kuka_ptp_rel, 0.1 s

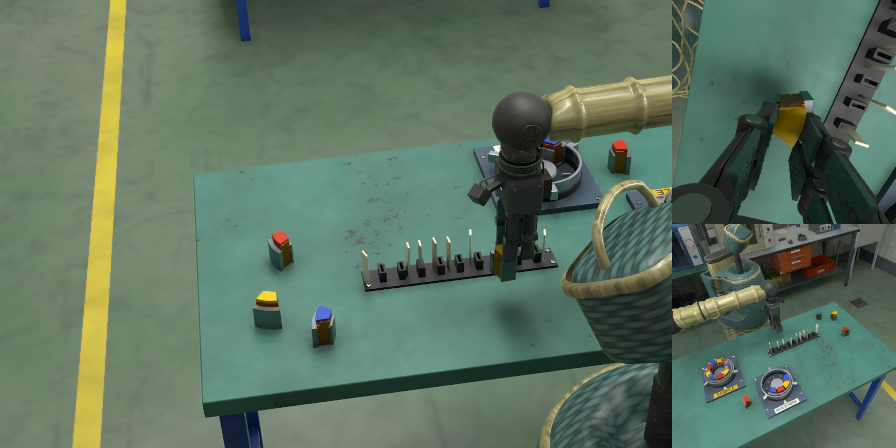R joints 138 53 69 125 123 90 0, 530 -190 121, 0 0 -100, 92 -40 0, 23. Torso joints 403. Base. Camera -492 737 1234, 68 -40 -61, -54 -84 -6

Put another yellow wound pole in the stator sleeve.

PTP_REL {A1 1.03, A2 0.71, A3 -1.09, A4 -2.02, A5 -0.26, A6 1.43, A7 2.56}
GRIP(0.0)
